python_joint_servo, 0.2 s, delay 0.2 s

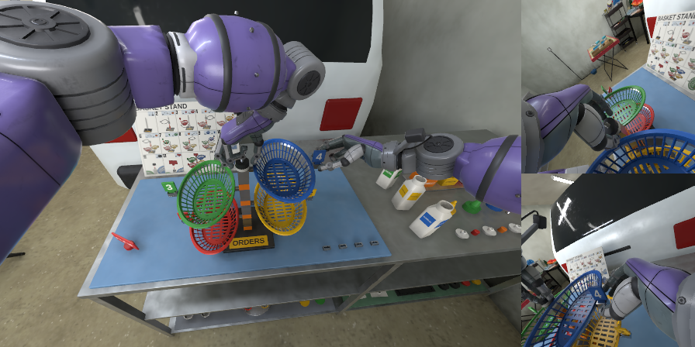R joints 96 76 -96 105 148 -19 -2, 498 -201 1067, 1 87 -50, 100 0 1, 24, tips 15 27 125, 24 66 125, 6 66 125, -10 40 66. L joints 121 -3 -106 68 94 -114 156, 494 -3 1091, 0 0 -100, 0 -100 0, 38, tips 15 -20 124, 24 -74 125, 6 -73 126, -10 -40 66. Torso joints 491. Base. Head -6 44. Camera 135 -9 1388, 72 -8 -69, -11 -99 0
right.servo_j([1.671, 1.333, -1.680, 1.835, 2.585, -0.324, -0.031])
right.gripper.move(0.024)
right.move_thumb(0.015, 0.027, 0.125)
right.move_index(0.024, 0.066, 0.125)
right.move_middle(0.006, 0.066, 0.125)
right.move_ring(-0.010, 0.040, 0.066)
left.servo_j([2.113, -0.059, -1.843, 1.181, 1.640, -1.995, 2.714])
left.gripper.move(0.038)
left.move_thumb(0.015, -0.020, 0.124)
left.move_index(0.024, -0.074, 0.125)
left.move_middle(0.006, -0.073, 0.126)
left.move_ring(-0.010, -0.040, 0.066)
torso.move(0.491)
base.move(0.000, 0.000, 0.000)
head.move(-0.108, 0.760)

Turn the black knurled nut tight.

right.gripper.move(0.023)
right.move_middle(0.006, 0.065, 0.125)
left.servo_j([2.113, -0.059, -1.843, 1.182, 1.641, -1.995, 2.713])
left.gripper.move(0.025)
left.move_thumb(0.015, -0.027, 0.124)
left.move_index(0.024, -0.066, 0.125)
left.move_middle(0.006, -0.064, 0.126)
head.move(-0.110, 0.760)
